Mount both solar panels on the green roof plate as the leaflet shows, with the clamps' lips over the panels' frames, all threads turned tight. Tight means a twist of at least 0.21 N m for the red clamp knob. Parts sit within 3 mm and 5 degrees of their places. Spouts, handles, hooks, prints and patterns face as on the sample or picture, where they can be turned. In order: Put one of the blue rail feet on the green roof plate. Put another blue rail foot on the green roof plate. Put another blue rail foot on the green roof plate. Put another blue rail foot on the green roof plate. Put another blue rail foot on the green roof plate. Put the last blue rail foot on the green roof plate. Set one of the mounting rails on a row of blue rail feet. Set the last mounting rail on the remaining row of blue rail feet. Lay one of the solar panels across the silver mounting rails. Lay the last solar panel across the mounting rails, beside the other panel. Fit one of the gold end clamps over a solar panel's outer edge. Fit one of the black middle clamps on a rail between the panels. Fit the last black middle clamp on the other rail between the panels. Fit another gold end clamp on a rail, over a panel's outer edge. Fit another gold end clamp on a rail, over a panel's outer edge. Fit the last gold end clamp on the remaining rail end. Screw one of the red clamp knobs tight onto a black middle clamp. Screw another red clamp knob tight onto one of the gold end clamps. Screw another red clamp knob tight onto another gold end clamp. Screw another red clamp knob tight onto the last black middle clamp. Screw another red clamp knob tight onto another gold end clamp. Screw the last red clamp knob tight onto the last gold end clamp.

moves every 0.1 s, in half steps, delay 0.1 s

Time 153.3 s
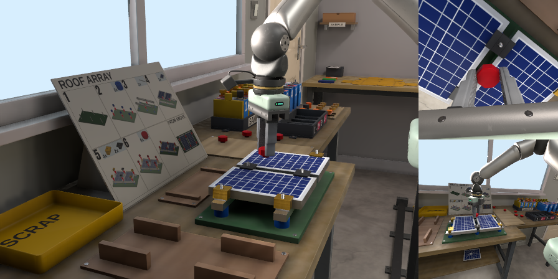C515 R535571483499600501455499590030e587464540

R580506458499428498500
R552508472500452500500
R527510485500474500500
R511506493
hold
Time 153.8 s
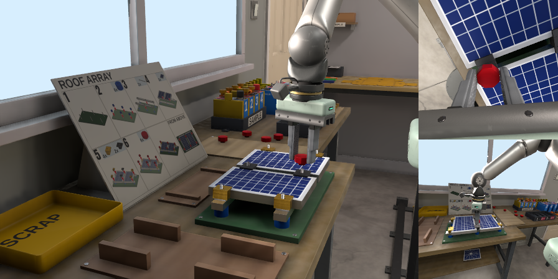C515 R548572476500600500424500565030e588463539

R500500500
hold
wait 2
R500504500
R500508500
R500512500
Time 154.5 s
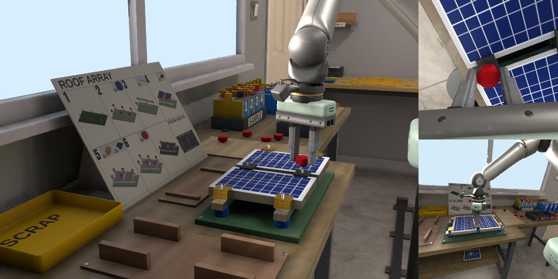C515 R548573476500600500424500565030e588464539

R500514500
R500512500
R500506500500508500500
R500502500500548500500
R500502500500592500500
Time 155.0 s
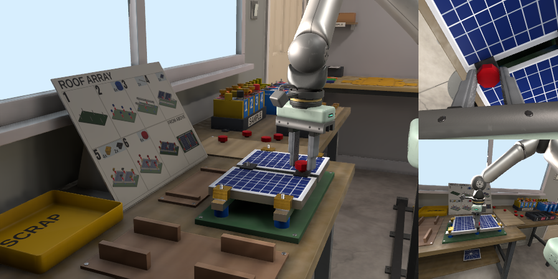C515 R548576476500600500435500576030e587463537

R500502500500614500500
R500502500500618500500
R500502500500618500500e516482463
R500502500500618500500
R500502500500618500500
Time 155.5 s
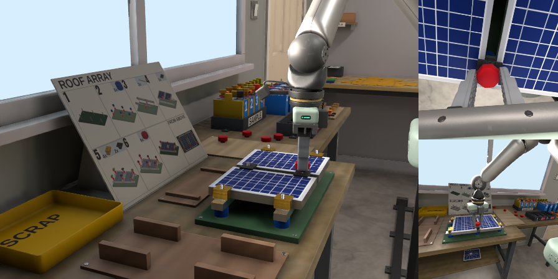C515 R548576476500600500538500592030e593457527

R500502500500618500500
R500502500500616500500
R500502500500616500500
R500502500500618500500
R500502500500618500500
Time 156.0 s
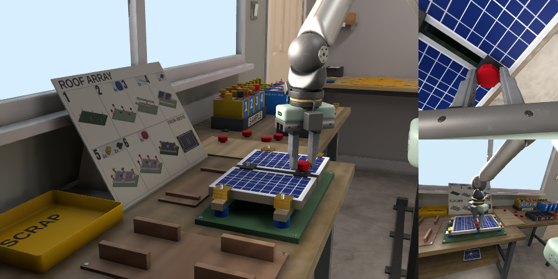C515 R548576476500600500600500506030e598454517

R500502500500618500500e513496471
R500502500500618500500
R500502500500618500500
R500502500500616500500
R500502500500616500500
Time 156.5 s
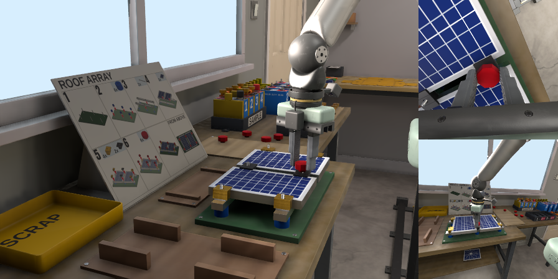C515 R548576476500600500550500413030e603453508

R500502500500618500500
R500502500500618500500
R500502500500616500500
R500502500500616500500
R500502500500618500500e511504470
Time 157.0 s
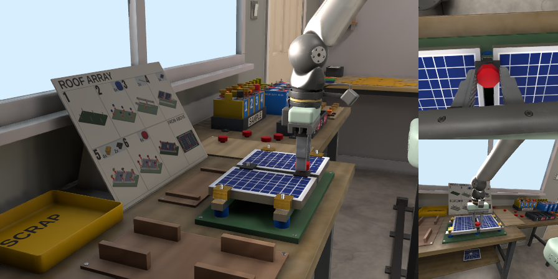C515 R548576476500600500444500417030e608453498

R500502500500618500500
R500502500500618500500
R500502500500618500500
R500502500500618500500
R500502500500616500500
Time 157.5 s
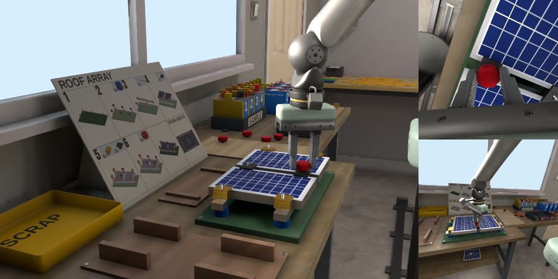C515 R548576476500600500401500514030e612454489

R500502500500616500500
R500502500500616500500e515512465
R500502500500610500500
R500502500500568500500
R500502500500524500500
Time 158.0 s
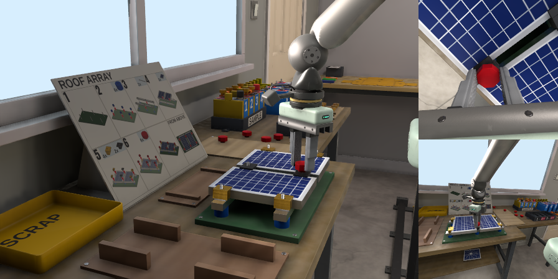C515 R548576476500600500454500589030e616457480

hold
hold
R500502500500498500510
R500502500500498500507
hold
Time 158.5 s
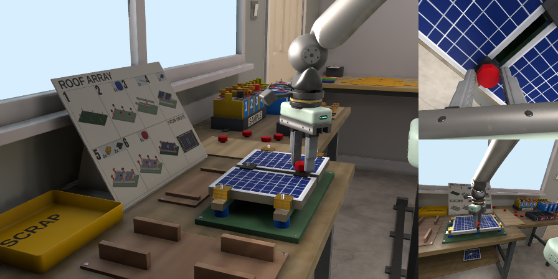C515 R548576476500600500455500589040e616458480

hold
R500500500500492500519
R500500500500450500500
R500500500500406500500
R500500500500386500500
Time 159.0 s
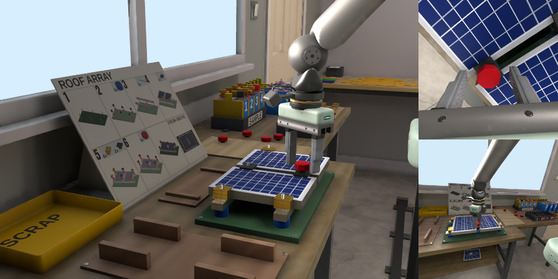C515 R548576476500600500426500567056e614456483

R500500500500382500500
R500500500500382500500
R500500500500382500500e481490542
R500500500500382500500
R500500500500382500500
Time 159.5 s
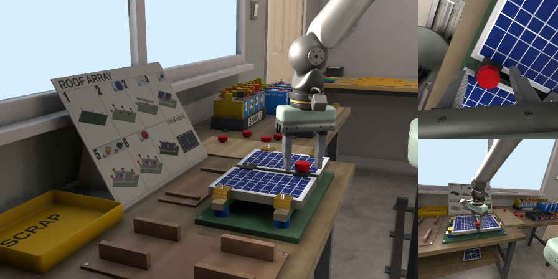C515 R548576476500600500407500463056e609453494

R500500500500382500500
R500500500501382498500
R500500500501382498500
R500500500500382500500
R500500500500382500500
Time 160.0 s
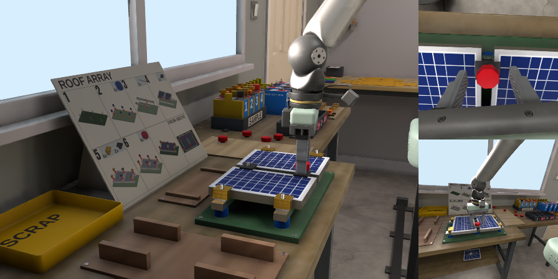C515 R548576476500600500505500400056e605453503

R500500500500384500500
R500500500500384500500
R500500500500382500500e481504540
R500500500501382498500
R499500502501382498500
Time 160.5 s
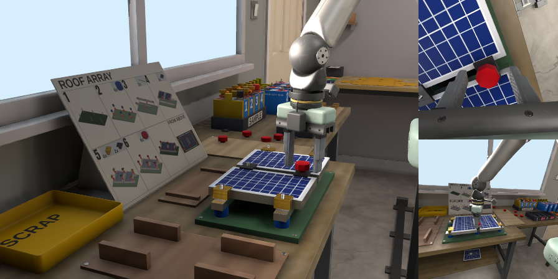C515 R548576476500600500587500450056e600453512

R500502500500382500500
R500500500500382500500
R500500500500382500500
R500500500498382499500
R502500501500382500500
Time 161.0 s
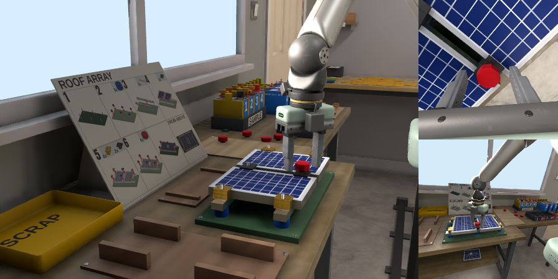C515 R548576476500600500582500557056e596456522

R500500500500382500500e479516542
R500502500500382500500
R499500502500384500500
R501500498500384500500
R500500500500390500460
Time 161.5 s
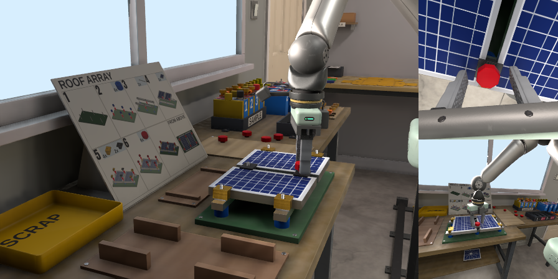C515 R548576476500600500485500599056e590460532

R499500502500432500460
R500500500500476500460
R500500500500496500469
R500500500500510500500
R500500500500552500500
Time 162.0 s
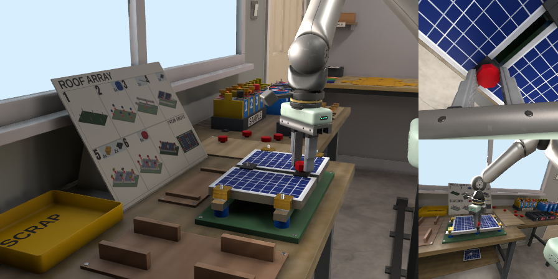C515 R548576476500600500457500591030e589462535

R500500500500594500500
R500500500500614500500e516482467
R500500500500618500500
R500500500500618500500
R500502500500618500500
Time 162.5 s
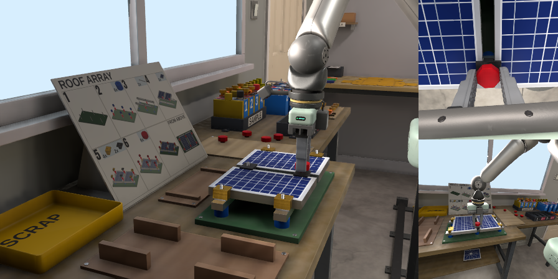C515 R548576476500600500555500584030e593457526

R500500500500618500500
R500500500500618500500
R500500500500618500500
R500500500500618500500
R500500500500618500500
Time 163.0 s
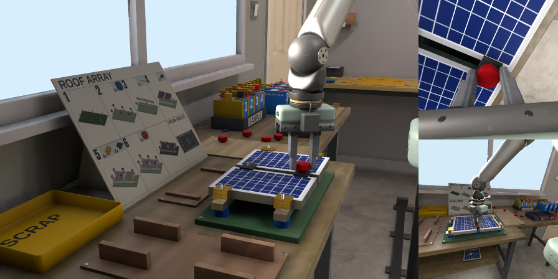C515 R548576476500600500599500487030e599454515

R500500500500618500500
R500502500502618501500
R500502500502618501500e516498469
R500500500502618501500
R500500500502618501500
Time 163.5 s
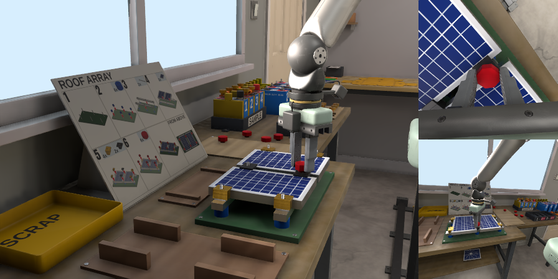C515 R548576476501600500531500405030e603453506

R500500500502618501500
R500500500502618501500
R500500500502618501500
R500502500502618501500
R500500500502618501500
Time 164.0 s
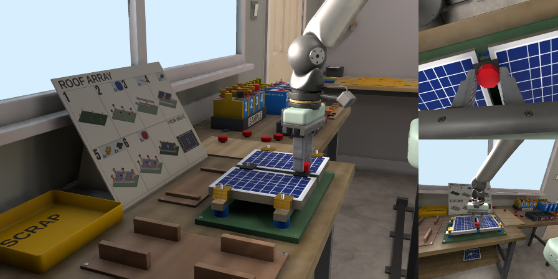C515 R548576476500600500428500431030e608453497

R500500500502618501500
R500500500500618500500e512506468
R500500500500618500500
R500500500500618500500
R500502500500618500500
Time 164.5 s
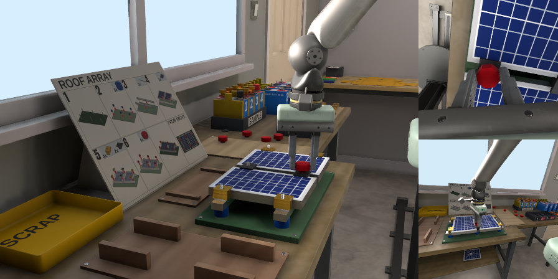C515 R548576476500600500406500535030e612455487

R500502500500618500500
R500500500500610500500
R500500500500568500500
R500500500500524500500
hold
